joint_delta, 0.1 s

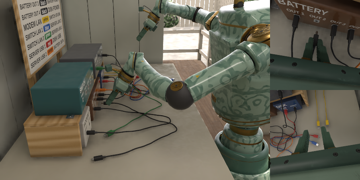R joints 143 89 -116 128 103 -87 66, 480 -394 1046, 60 1 -80, 1 -100 -1, 31. L joints 73 15 -70 89 63 -104 98, 621 45 866, 57 1 -82, 1 -100 0, 11. Torso joints 258. Base. Camera 508 1023 1324, 0 -92 -39, -100 1 -2

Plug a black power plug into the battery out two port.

L507499506472497524469489 B500500500
